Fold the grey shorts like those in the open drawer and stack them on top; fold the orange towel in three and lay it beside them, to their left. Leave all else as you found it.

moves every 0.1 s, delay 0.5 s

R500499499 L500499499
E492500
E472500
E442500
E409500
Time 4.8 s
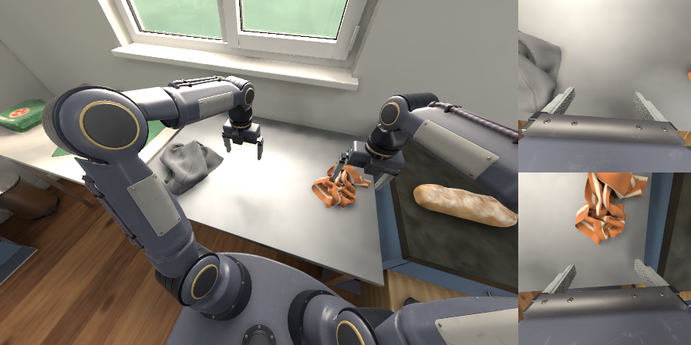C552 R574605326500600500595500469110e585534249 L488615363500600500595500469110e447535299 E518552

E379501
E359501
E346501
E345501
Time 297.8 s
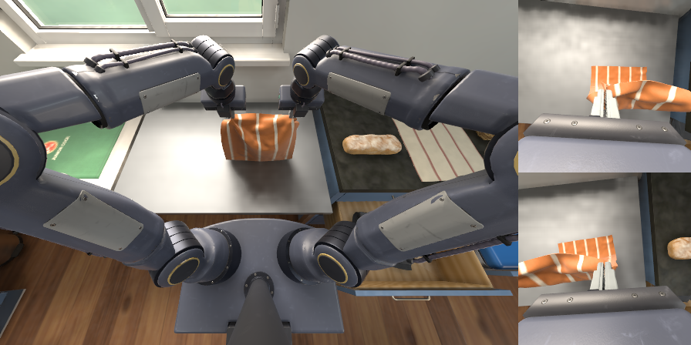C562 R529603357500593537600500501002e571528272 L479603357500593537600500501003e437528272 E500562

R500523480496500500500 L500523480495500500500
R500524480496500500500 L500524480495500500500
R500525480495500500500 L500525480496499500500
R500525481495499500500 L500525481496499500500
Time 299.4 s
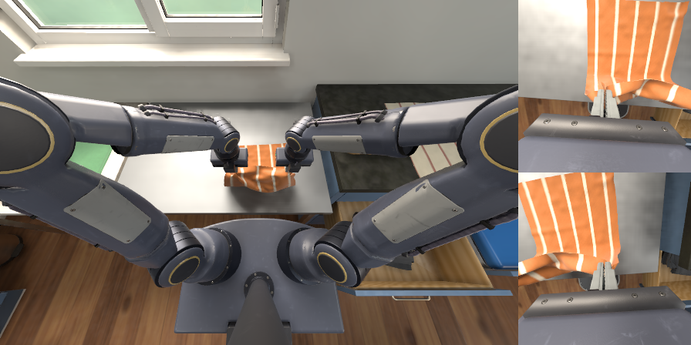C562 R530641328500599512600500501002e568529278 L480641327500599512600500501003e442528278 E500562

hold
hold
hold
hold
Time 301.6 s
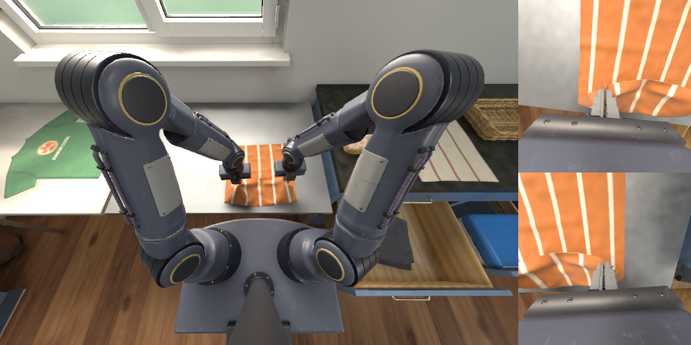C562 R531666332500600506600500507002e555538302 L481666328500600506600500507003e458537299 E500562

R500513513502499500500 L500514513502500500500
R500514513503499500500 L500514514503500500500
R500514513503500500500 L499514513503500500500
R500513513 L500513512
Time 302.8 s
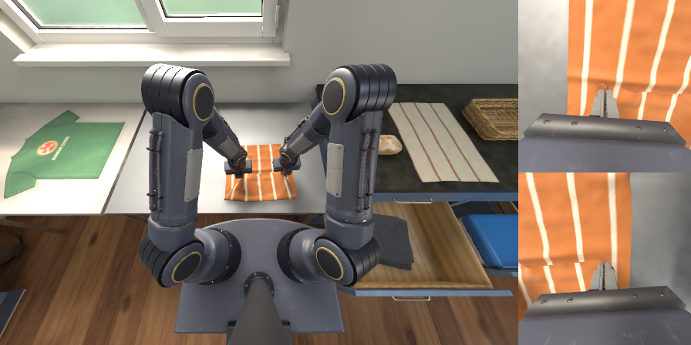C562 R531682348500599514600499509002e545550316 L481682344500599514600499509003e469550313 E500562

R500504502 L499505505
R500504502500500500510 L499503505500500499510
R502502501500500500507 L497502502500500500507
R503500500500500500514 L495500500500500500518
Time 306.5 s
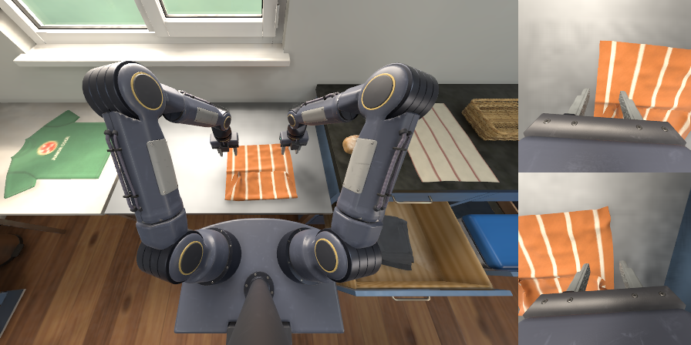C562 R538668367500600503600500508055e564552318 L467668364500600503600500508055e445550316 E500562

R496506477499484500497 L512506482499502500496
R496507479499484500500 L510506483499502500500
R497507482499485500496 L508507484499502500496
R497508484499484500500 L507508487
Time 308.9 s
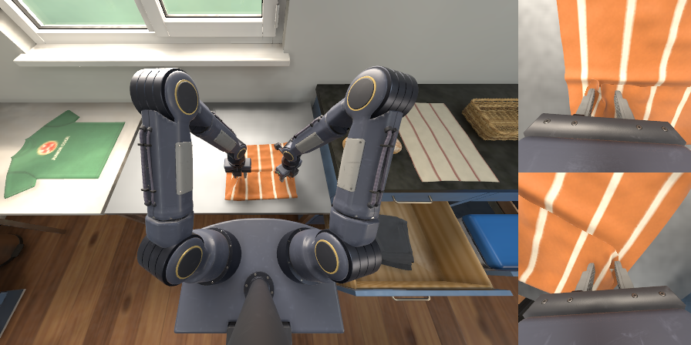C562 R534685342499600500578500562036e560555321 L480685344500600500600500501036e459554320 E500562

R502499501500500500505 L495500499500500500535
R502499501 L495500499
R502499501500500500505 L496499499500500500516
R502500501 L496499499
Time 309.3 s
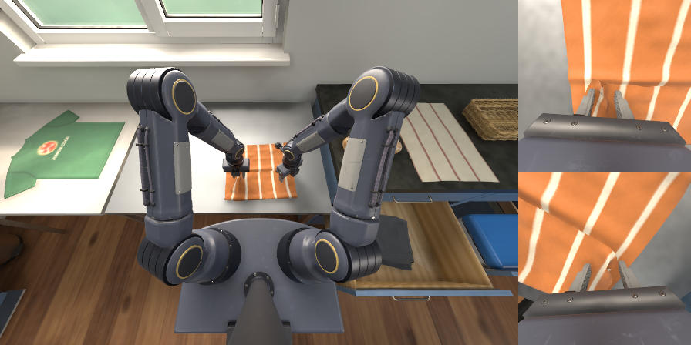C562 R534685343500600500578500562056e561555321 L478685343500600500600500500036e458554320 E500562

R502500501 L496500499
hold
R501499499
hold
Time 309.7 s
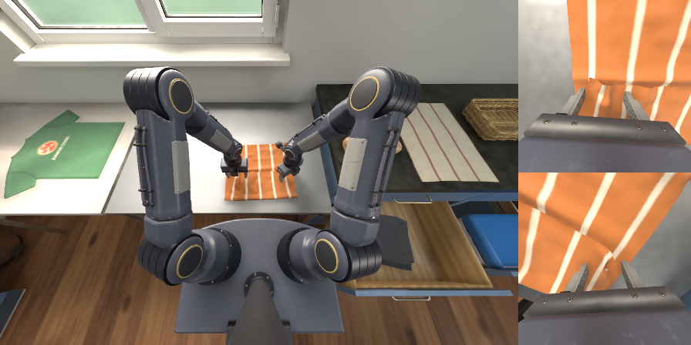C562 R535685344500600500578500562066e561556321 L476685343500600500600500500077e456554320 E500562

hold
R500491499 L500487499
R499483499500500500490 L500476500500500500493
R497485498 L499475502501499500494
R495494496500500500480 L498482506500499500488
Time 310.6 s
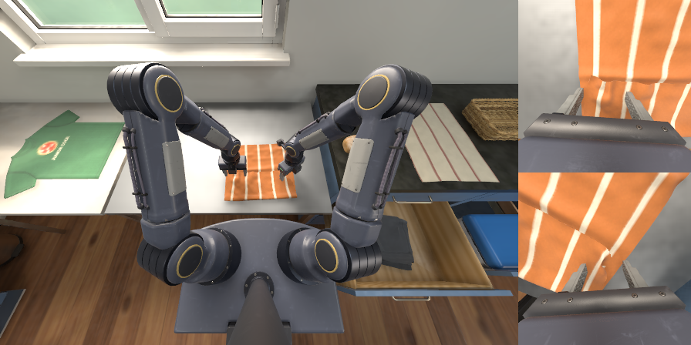C562 R536681344500600500578500562066e564554319 L475679344500600500600500501076e453551317 E500562

R496501497 L496495524500498500500
R499504499 L496496526
R500506499 L497496528500499500500
R500507499 L498497529
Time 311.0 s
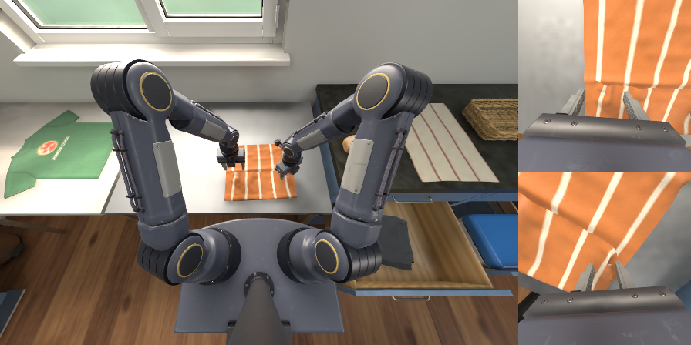C562 R533680343500600500578500562039e562552318 L474674348500600500600500503070e450548314 E500562

R500507499 L498499527501499500500
R500506499 L498501524501499500497
R500505499 L498502522
R500504500 L499503520
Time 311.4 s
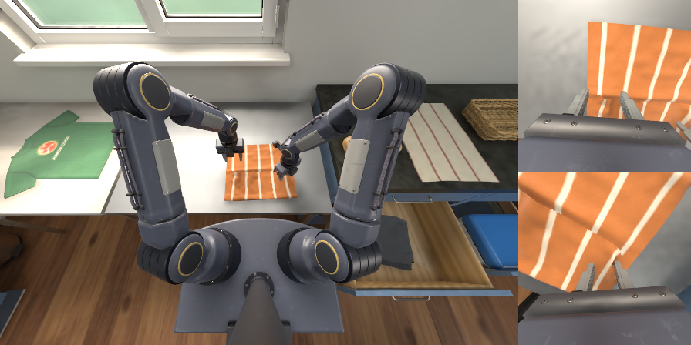C562 R532681341500600500578500562036e560553319 L472671359500600500600500505057e448551317 E500562

L500502512
R500501499
hold
hold
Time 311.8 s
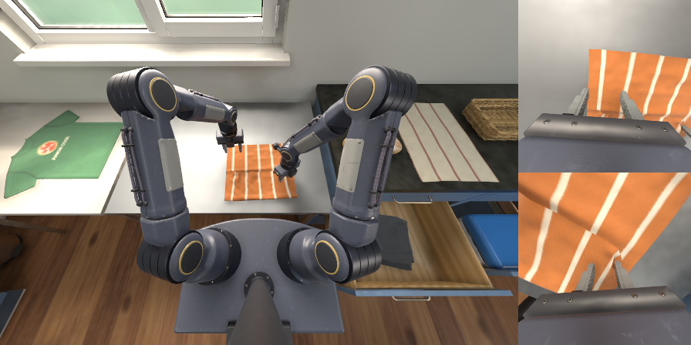C562 R532684341500600500578500562036e559554321 L471671372500600500600500506057e447556321 E500562

hold
hold
R501500499500500500506
R502500500500500500512
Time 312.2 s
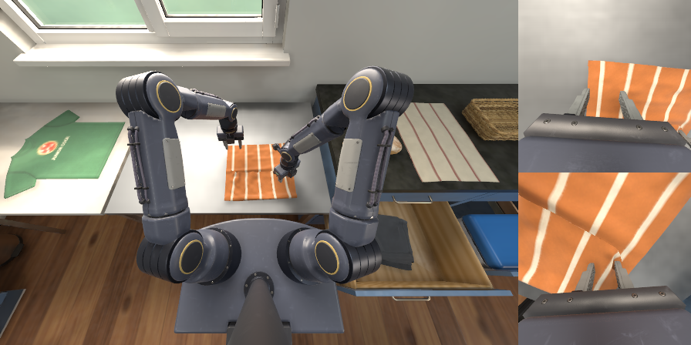C562 R532685341500600500578500562036e558555321 L471672376500600500600500506054e448559324 E500562

R503500501
R503500502500500501518
R503500501
R503500501500500500506
R503500501
R503501501500500500506
R503500501
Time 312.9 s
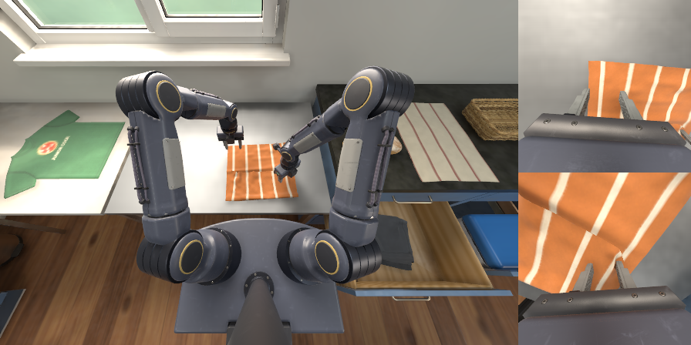C562 R532685342500600500578500562048e558555321 L471672376500600500600500506054e448559324 E500562

R503500502500500500506
R503501502
R502500501
R502500500
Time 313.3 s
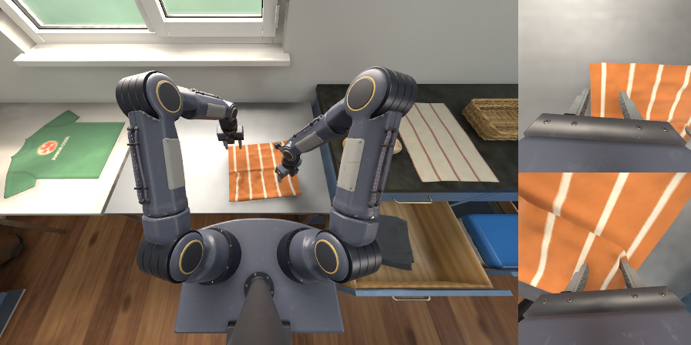C562 R534685343500600500578500562060e560556321 L471672376500600500600500506054e448559324 E500562

hold
hold
hold
R500492499
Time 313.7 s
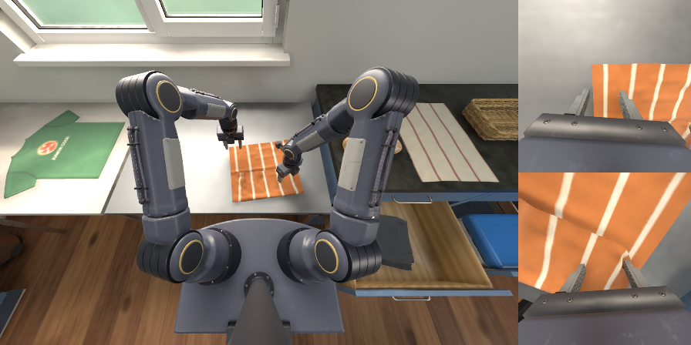C562 R535685344500600500578500562072e561556322 L471672376500600500600500506054e448559324 E500562

R500485499
R500482499
R499483501500501500496
R499484509499505499500 L500499500498500500500
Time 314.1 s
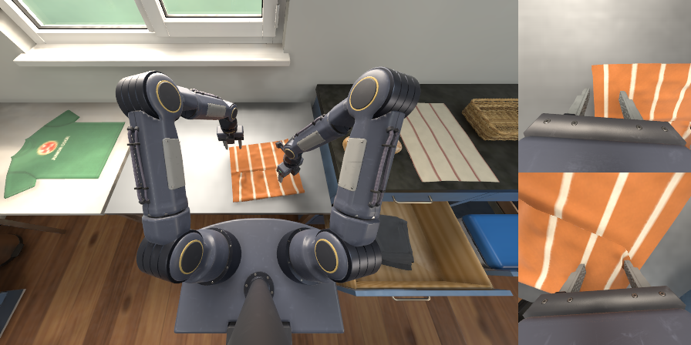C562 R535685344500600500578500562072e561556322 L471672376500600500600500506054e448559324 E500562

R499484521497509498492 L500500500497499499500
R499485536496512498500e505512510 L500501501496498499500
R498488546496513498496 L500501502496499500500
R498490549496513498500 L501502503496499500500
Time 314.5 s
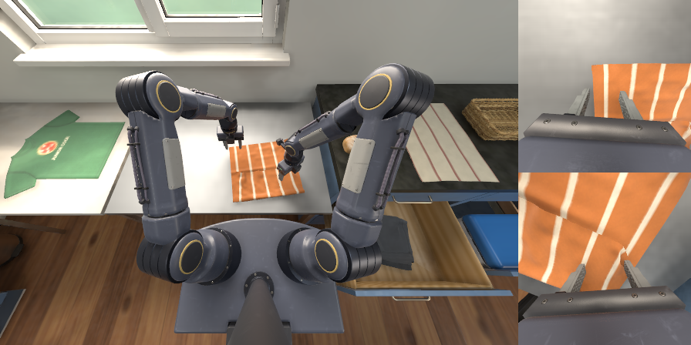C562 R535679344500600500578500562072e563553319 L471672376500600500600500506054e448559324 E500562

R497493547496512498500 L501502503496498500500
R497497540496510498500 L500502503496498500500
R498500535496508498495 L500503504495498499497
R498502532496507498500 L500504505495497499500
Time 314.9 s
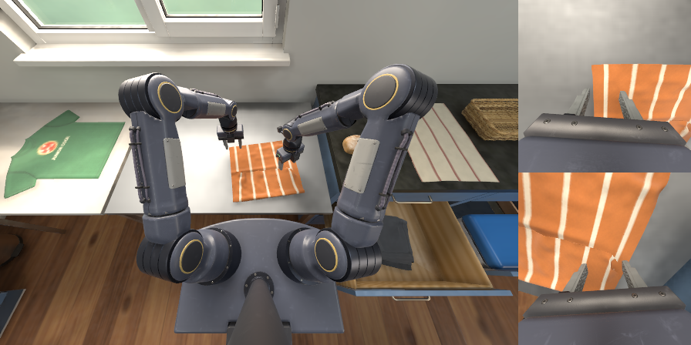C562 R535673356502600495586500550060e566553319 L471672377501600496600500508054e447561325 E500562

R497504530496507499500 L500504506495497499500
R497507527496507499500 L500504506495498500500
R498509526496508498495 L500505507495498500500
R498512524497507498500 L500506508495497499500
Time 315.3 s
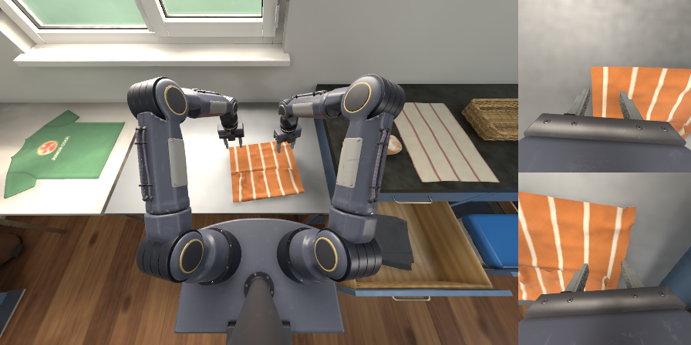C562 R534671375504599488594501535055e562563327 L471674379501599489599500510054e448565328 E500562

R497513521497507499500 L500506507495497499500
R498509512 L500503504
hold
R500499499500500500500
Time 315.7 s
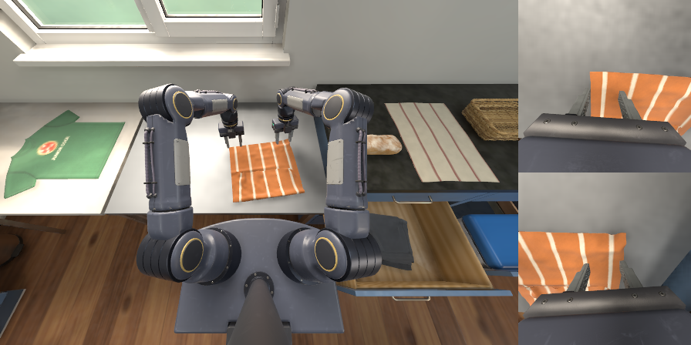C562 R533673388504598480597501525050e557576334 L472676381502598481599500514051e448572331 E500562

hold
hold
R501508499 L500509499
R501516498 L500517498
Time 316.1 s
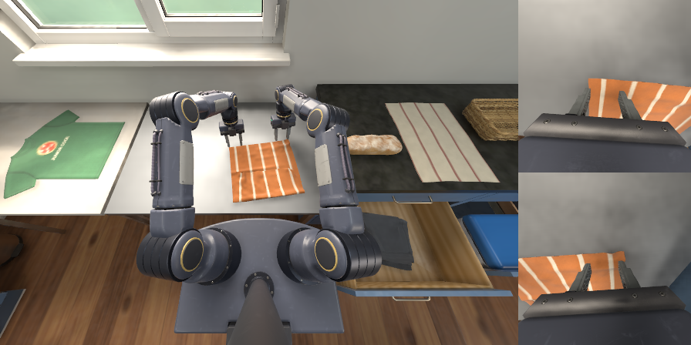C562 R532678395504597476598500517050e551591339 L472678384504597476599500517051e449579334 E500562

R500516498 L500516498
R500510499 L500510499
R500505499 L500506498
R500503499 L500503499
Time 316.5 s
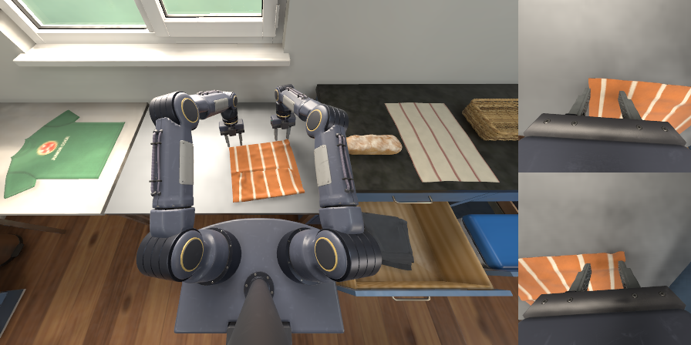C562 R532678395504597476598500517050e551592339 L472678384504597476599500517051e449579334 E500562

R500502499 L500501499500500500497
hold
hold
L500500499500500500508
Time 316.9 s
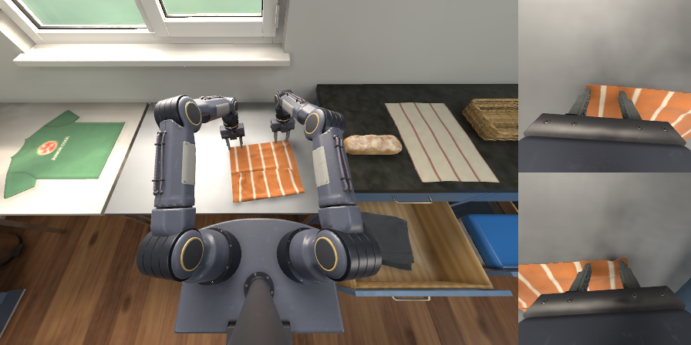C562 R532684395504597476599500517050e550596340 L472684384504597476599500517051e450582336 E500562

hold
hold
hold
hold
hold
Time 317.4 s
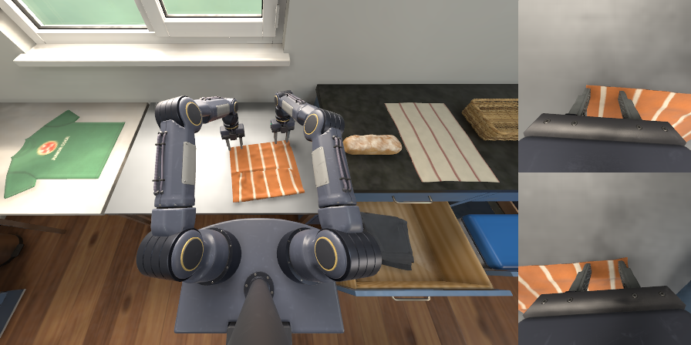C562 R532685395504597476599500517050e550597340 L472685384504597476599500517051e450583336 E500562

R499500498500500500492 L502500499500500500492
R497500498500500500490 L503500499500500500490
R496500498500500500490 L504500499500500500490
R496500498 L504500500500500500490
R497500498500500500490 L504500500500500500490
R497500497500500500490 L504500499500500500490
R496500497500500500490 L504500499500500500490
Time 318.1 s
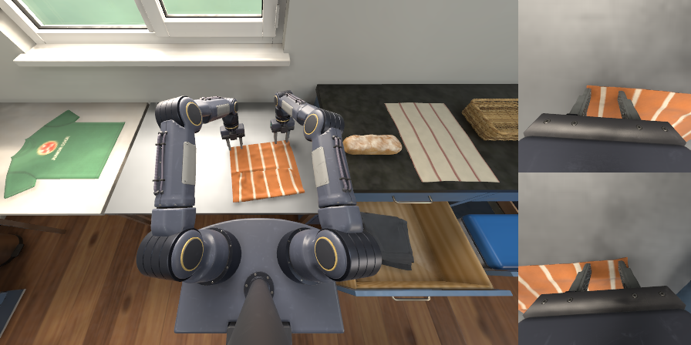C562 R531685395504597476599500517050e550596340 L472685384504597476599500517049e450583336 E500562

R496500498500500500490 L504500499
R496500498500500500490 L504500499
R496500498500500500490 L503500499500500500490
R497500498500500500490 L503500500500500500490
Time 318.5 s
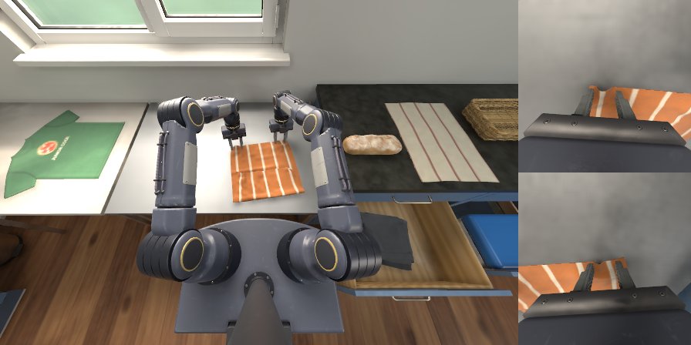C562 R530685395504597476599500517040e549597340 L473685384504597476599500517039e451584336 E500562

R497500498500500500490 L503500500500500500490
R497500498500500500495 L504500500501500500490
R497500498500500500495 L503500500501500500494
R498500498 L502500499500500500494
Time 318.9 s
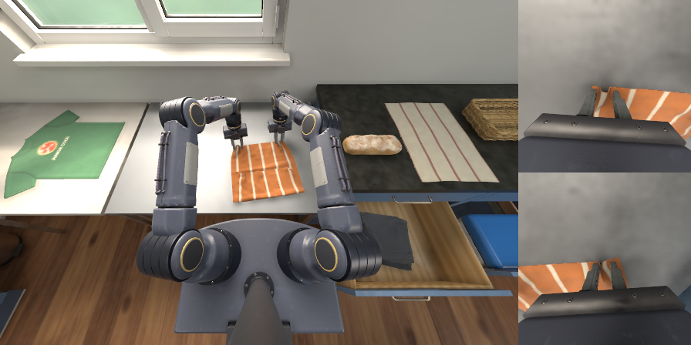C562 R528685394504597476599500517020e548596340 L475685385504597476599500517022e452584336 E500562

L501500499500500500495
L501500499500500500495
hold
L500499499
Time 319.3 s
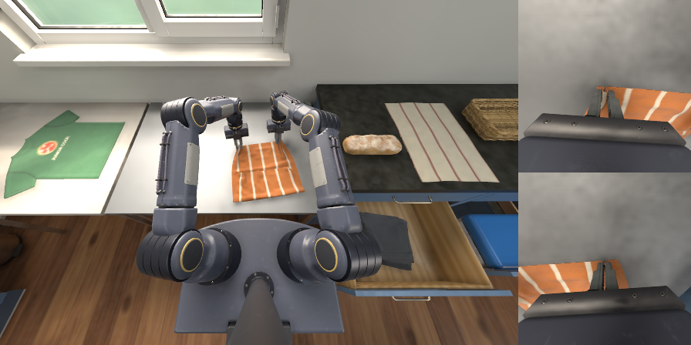C562 R527685394504597476599500517003e547597340 L476685385504597476599500517011e453584337 E500562

R500496497501500501500 L500496499501500500500
R500492496 L500492498
R501488495502500500500 L500487496501500500500
R501485494 L501485495501500500500
R501481492502500500500 L501482493503500501500
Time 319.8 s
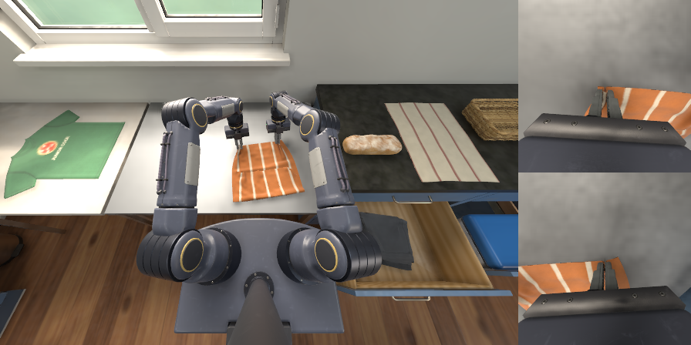C562 R526685394505597476599500517003e547597340 L477685385504597476598500517008e453584337 E500562

R502479490503500501500 L501480491503500501500e495480491
R502477488503500501500 L502477488503500500500
R502477487503500501500 L502477486503500500500
R502477485504500501500 L503477485504500501500
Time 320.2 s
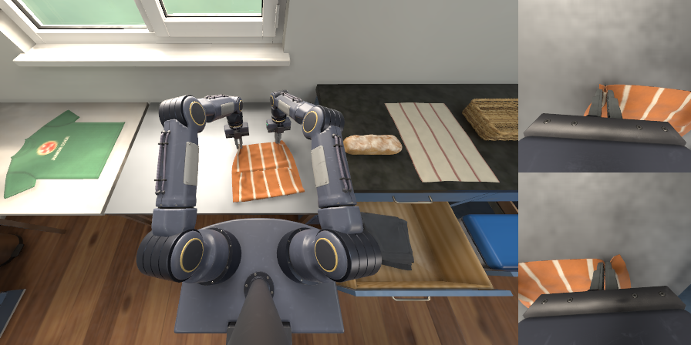C562 R527682393504597477599500517002e548592339 L477682384504597477599500517008e453581335 E500562

R503477483504500501500 L502478484504500501500
R503479482504500500500 L503479483503500500500
R503479481504500500500 L503479481503500500500
R503482480503500501500e513477484 L503481479504500501500
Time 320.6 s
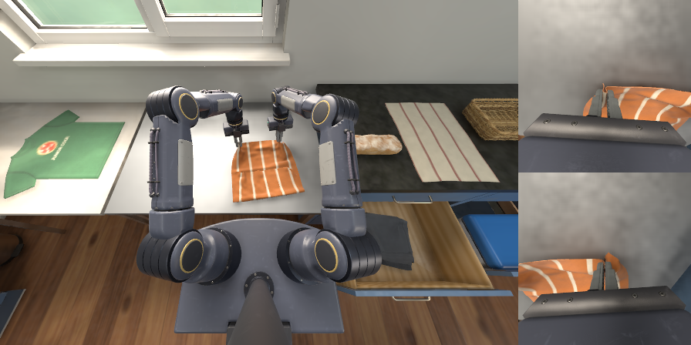C562 R527674389503598481599500517002e552580336 L477674381503598481598500517008e451572331 E500562

R504484479503500501500 L504484478504500501500
R505486477503500501500 L504487478504500501500
R503488476504500501500 L503488476503500501500
R504490474504500500500 L504489474503500500500
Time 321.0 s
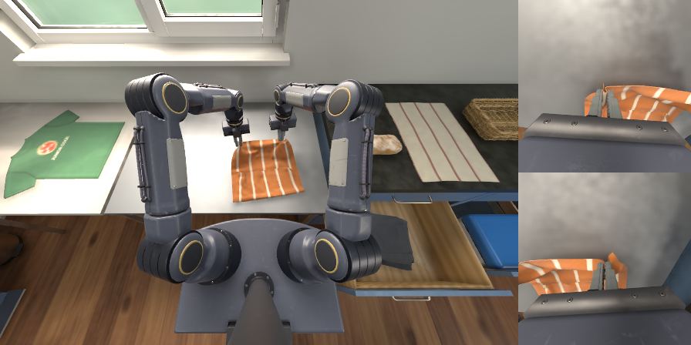C562 R528664383502599487599500517002e556566329 L478664374503599487599500517008e450560324 E500562

R505491472504500500500 L505491472504500500500
R505492471503500501500 L505493471504500501500
R504494472503500501500 L504494472503500501500
R503496482 L503496482502500500500
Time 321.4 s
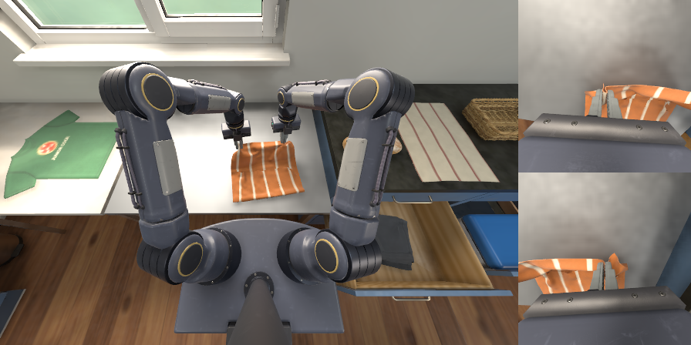C562 R530658374501600492599500517003e561556321 L480658366501600493599500517008e449550316 E500562

R501498493
R500500499 L500500499
R500500500500500500500
hold
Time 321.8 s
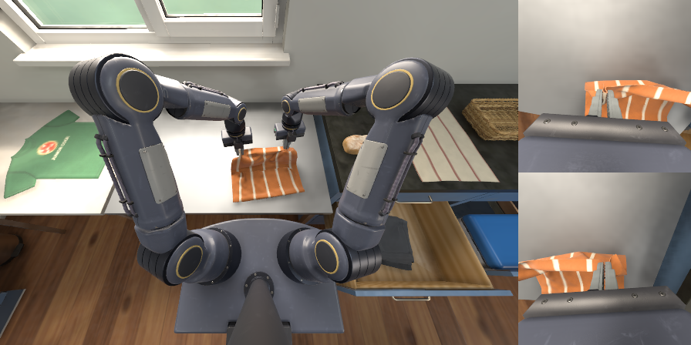C562 R532654363500600498599500517003e565547312 L482654355500600498599500517008e449543308 E500562

hold
hold
hold
hold
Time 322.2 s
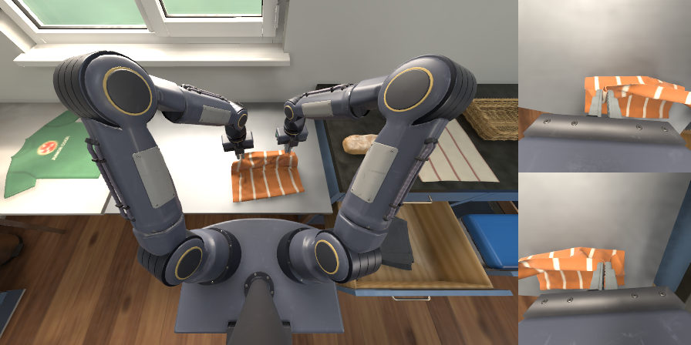C562 R533653359500600500599500517003e566544309 L483653350500600500599500517008e449540304 E500562

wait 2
R501501493505500501500 L501501493505500501500
R502502488511500501500 L502502488511500502500
R502501484513500502500 L502501485513500502500
R502501485513500502500 L502501485513500502500
R502502487512500502500 L502501486512500502500
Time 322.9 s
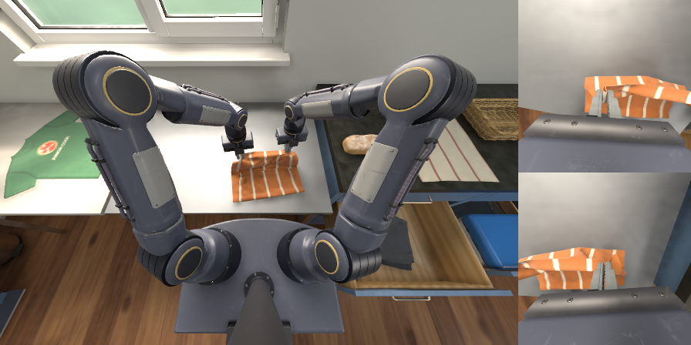C562 R533653359500600500599500517003e566544309 L483653350500600500599500517008e449540304 E500562

R501501487511500502500 L502501487511500502500
R501500491507500501500 L501501492507500501500
L500500496
hold
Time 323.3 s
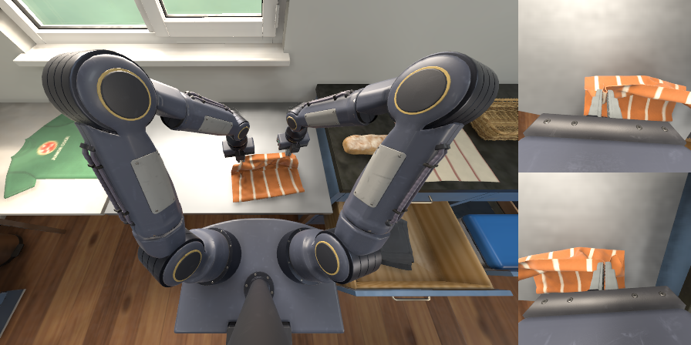C562 R533654355498599512598500517003e566540303 L483654346498599512599500517008e452537299 E500562

hold
hold
hold
hold
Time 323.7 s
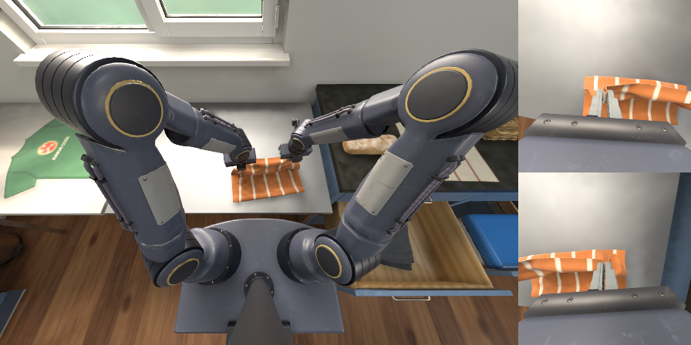C562 R534655351495596527598500517002e564536297 L484655342496596527599500517008e460533292 E500562

hold
L500500500 B499500500
R500499501 L500500501 B498500500
R500499502 L500499502 B497500500
R499499503 L500499503 B496500500
R499500504 L500499504 B495500500
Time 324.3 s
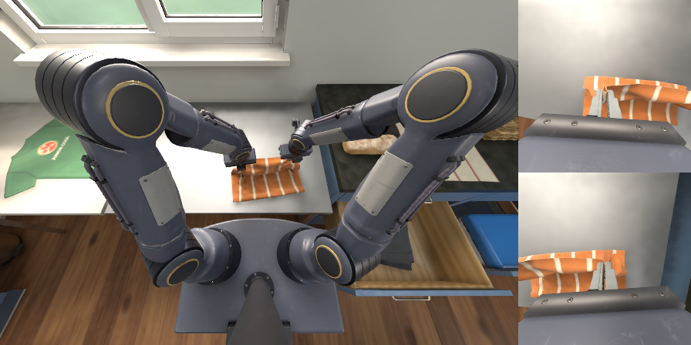C562 R534655351496596527598500517002e564536296 L484655342496596527599500517008e460533291 E500562

R500500505 L500499505 B494500500
R500499506 L500499506 B493500500
R500499507 L500500507 B492500500
R500499508 L500500508 B492500500
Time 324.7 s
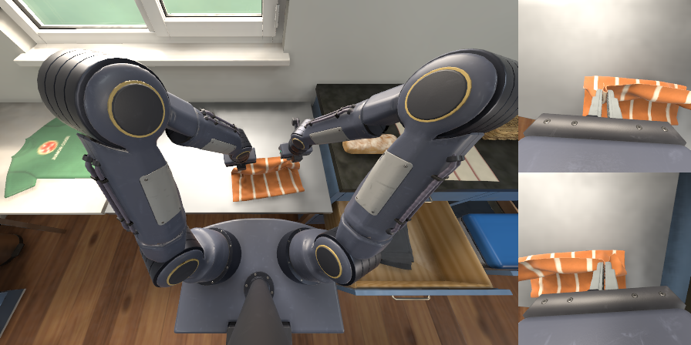C562 R534655351496596527598500517002e564536297 L484655342496596527599500517008e460533292 E500562

R500499509 L499499509 B491500500
R499500510 L499499510 B489500500
R499499510 L500499510 B488500500
R500499511 L500499511 B488500500
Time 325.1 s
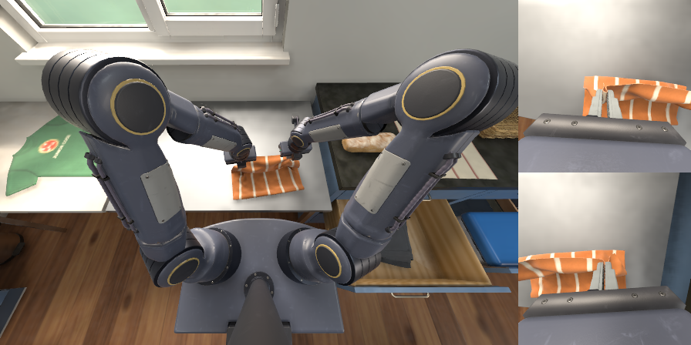C562 R534655354496596527598500517002e564537298 L484655345496596527599500517008e460534293 E500562

R500499512 L500499512501500500500 B488500500
R500500513 L500500513 B487500500
R500499514 L500500514 B486500501
R500499513 L500499513 B485500501
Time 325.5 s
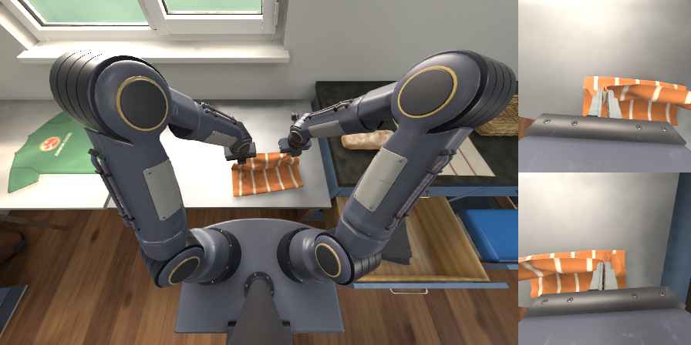C562 R534655358496596527598500517002e564538300 L484655349496596527599500517008e460535295 E500562

R500499514 L499499514 B485500500
R499499515 L500499515 B484500500
R499499516 L500500516 B484500500
R500500515 L499500515 B484500500
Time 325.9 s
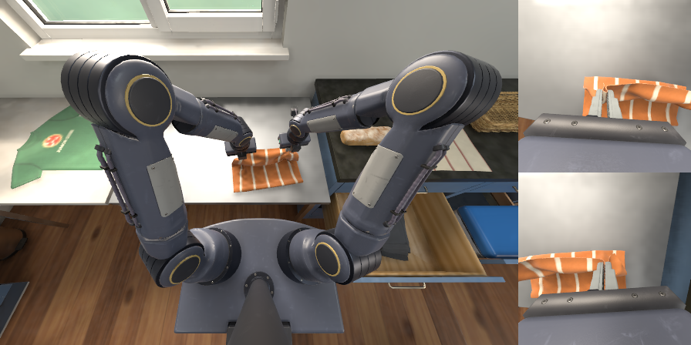C562 R534655363496596527598500517002e565540303 L484655355495596527599500517008e460537298 E500562

R500499516 L500499516 B483500500
R500499516 L500499516 B483500500
R500499516 L500499516 B483500500
R500499516 L499499516 B483500500
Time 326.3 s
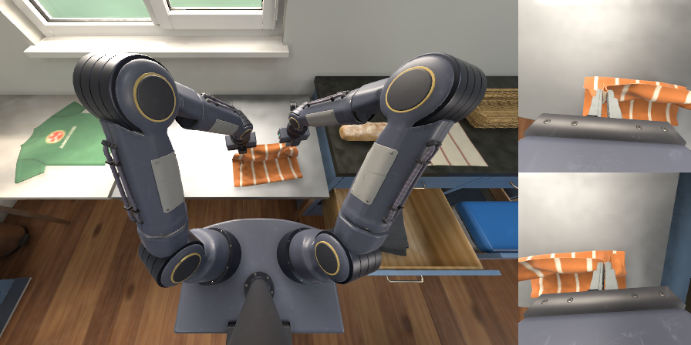C562 R534655370496596527598500517002e565542307 L484655361496596527599500517008e459539302 E500562

R500500517 L500499518 B482500500
R500499516 L500499516 B482500500
R499499517 L500499517 B482500500
R499499517 L499500517 B482500500
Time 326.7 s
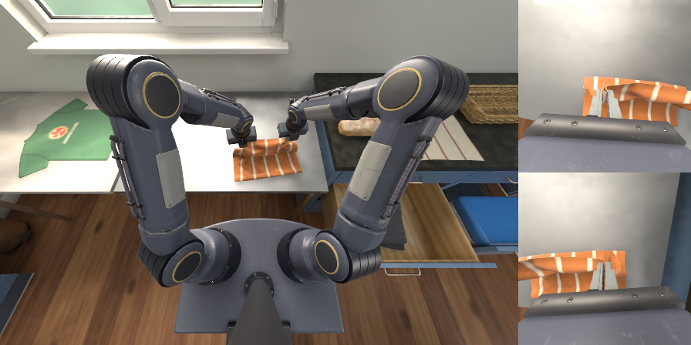C562 R534655376496596527598500517002e565546309 L484655368496596527599500517008e459542305 E500562

R499499516 L499499516e497510512 B483500501
R500499516 L500499516e497510511 B483500501
R500499517 L500499516e499510511 B483500500
R501499516 L500499516 B483500500
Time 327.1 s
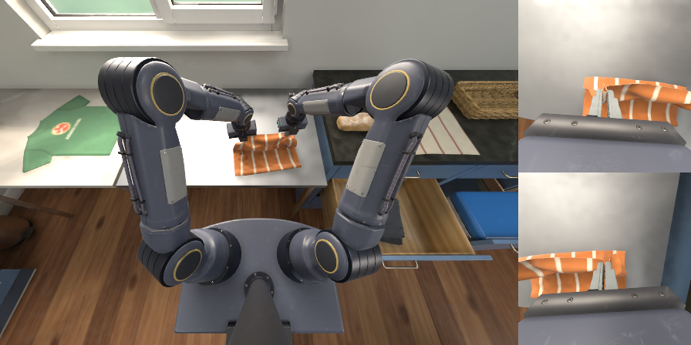C562 R534655385496596527598500517002e565549314 L484655376496596527599500517008e458545310 E500562

R500499514 L500499515 B484500500
R499500515 L500500515 B484500500
R499499514 L500499514 B485500500
R500499513 L499499514 B486500500
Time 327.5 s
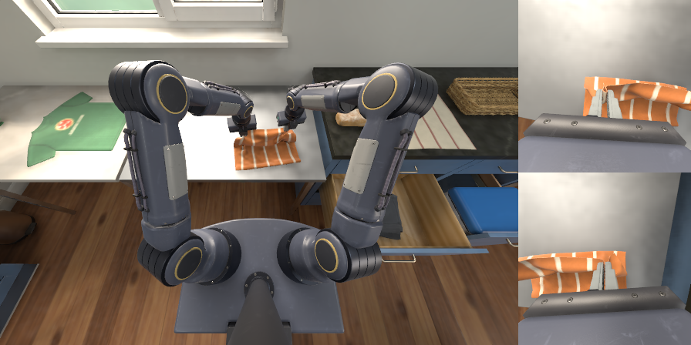C562 R534655392496596527598500517002e564553318 L484655383495596527599500517008e457548314 E500562

R500499513 L500499514 B486500500
R500499513e502512508 L500499512 B486500500
R500499512 L500499511 B487500500
R500499511 L500499511 B488500500
